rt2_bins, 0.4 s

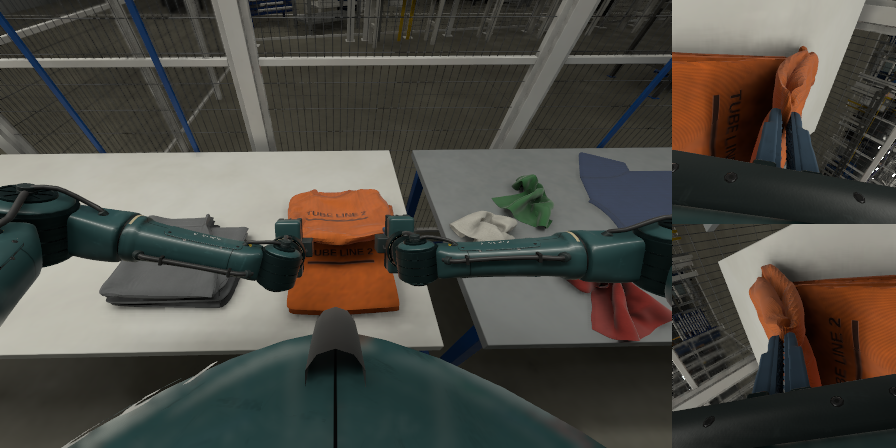R 504 -123 948, 79 3 -61, -61 -1 -79, 3. L 495 92 947, 79 2 -61, 61 1 79, 7. Base. Head 0 48. Camera 108 0 1422, 67 0 -74, 0 -100 0

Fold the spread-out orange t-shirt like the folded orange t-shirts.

0 103 128 111 128 124 128 255 103 128 112 128 126 128 246 128 128 128 128 128
